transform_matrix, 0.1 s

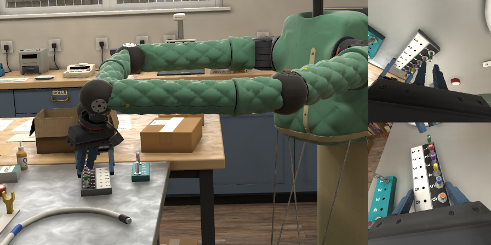R 997 -1 20, 33 62 -71, 88 -47 0, 80. L 1084 110 79, 2 -42 -91, 100 4 0, 18. Camera 1785 1500 511, -58 -79 -21, -80 60 -4
right matrix: 0.335 0.882 0.333 0.997 0.624 -0.472 0.622 -0.001 0.706 -0.001 -0.709 0.020; gripper: 0.080
left matrix: -0.035 0.999 0.015 1.084 0.907 0.038 -0.420 0.110 -0.421 -0.001 -0.907 0.079; gripper: 0.018

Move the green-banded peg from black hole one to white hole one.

right matrix: 0.339 0.881 0.332 0.997 0.630 -0.474 0.615 0.001 0.699 0.000 -0.715 0.014; gripper: 0.070
left matrix: -0.024 1.000 0.018 1.082 0.906 0.029 -0.421 0.108 -0.422 0.006 -0.907 0.062
